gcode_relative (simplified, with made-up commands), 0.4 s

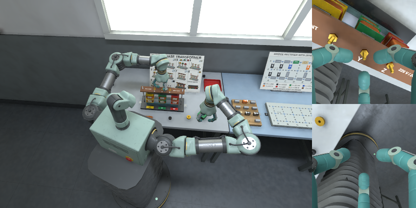R 343 -348 235, 0 0 -100, -91 -42 0, 43, tips 0 -31 145, 25 15 144, -25 14 145. L 488 -1 202, -2 -2 -100, 98 -18 -2, 32, tips 0 23 133, 23 -13 134, -20 -11 132. Base. Camera -288 -358 1175, 52 28 -81, 43 -90 -3

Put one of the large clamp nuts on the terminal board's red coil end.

T1 G91 G1 X48.1 Y48.6 Z-64.3 A-0.2 B-0.1 C23.7 S52.2
T1 M100 (thumb) 0.0 -3.9 2.1
T1 M100 (index) 5.4 3.3 3.3
T1 M100 (middle) -6.6 4.1 2.9
T2 G91 G1 X-30.1 Y62.3 Z61.3 A0.0 B0.0 C0.0 S30.9
T2 M100 (index) -2.6 1.4 -0.8
